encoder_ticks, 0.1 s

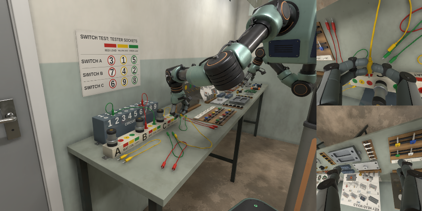R joints -3 11 138 1 -110 -92, 428 -292 223, 42 -15 -89, -6 98 -19, 126, tips 0 -75 146, 12 74 147, -12 74 147. L joints -15 56 108 68 -76 -70, 385 379 103, 10 -28 -96, -11 95 -29, 6, tips 0 13 129, 12 -10 130, -12 -10 130. Torso joints 822. Base. Camera -305 993 420, 79 -54 -28, -56 -83 1
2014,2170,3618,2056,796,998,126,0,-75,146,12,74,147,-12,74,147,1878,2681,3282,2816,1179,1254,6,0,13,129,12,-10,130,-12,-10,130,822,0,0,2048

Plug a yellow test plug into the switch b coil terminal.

2014,2170,3617,2056,796,998,126,0,-75,146,12,74,147,-12,74,147,1841,2718,3264,2891,1293,1385,0,0,7,127,12,-6,128,-12,-7,129,822,0,0,2048
